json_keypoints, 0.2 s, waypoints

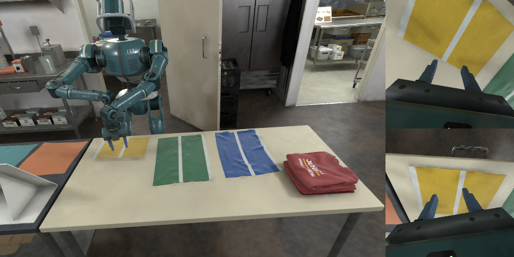R 432 -23 872, 12 4 -99, -28 96 0, 59. L 568 23 873, -12 -3 -99, -27 96 1, 57. Base. Camera 1471 401 1524, -85 0 -53, 3 100 -5
{"right": {"points": [417.7, -27.7, 991.2, 442.8, -61.5, 872.0, 420.3, 14.5, 872.1]}, "left": {"points": [582.1, 26.7, 992.2, 557.4, 60.7, 873.3, 578.6, -13.7, 872.8]}, "base": [0.0, 0.0, 0.000]}

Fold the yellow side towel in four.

{"right": {"points": [405.3, -3.0, 981.4, 423.2, -42.0, 862.5, 420.2, 37.2, 862.5]}, "left": {"points": [568.1, 2.5, 982.7, 550.7, 43.1, 864.1, 552.8, -37.2, 863.5]}, "base": [0.5, 0.4, 0.000]}
